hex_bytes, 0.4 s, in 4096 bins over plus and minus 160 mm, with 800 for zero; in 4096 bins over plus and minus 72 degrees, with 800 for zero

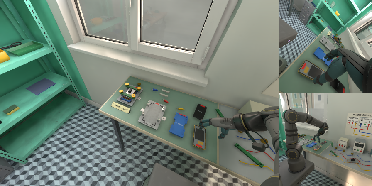R 317 481 228, 0 100 0, -82 0 57, 66, tips 13 0 105, 18 79 105, 4 79 105. Base. Head 26 45. Camera 593, 0 71 70, 100 0 0

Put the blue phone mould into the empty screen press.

6F3C2E9E78098027862E2800800800800800800800800800800800800800800
